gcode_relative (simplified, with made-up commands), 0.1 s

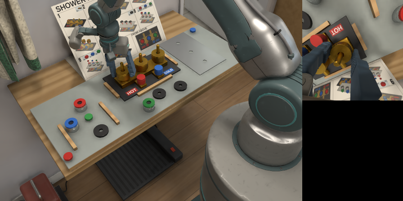R 590 133 77, 1 -1 -100, 69 72 0, 56. Camera -152 469 773, 57 -38 -73, -58 -81 -4

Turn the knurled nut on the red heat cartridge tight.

G91 G1 X-5.6 Y1.8 Z-0.1 A-0.2 B0.2 C12.6 S55.8
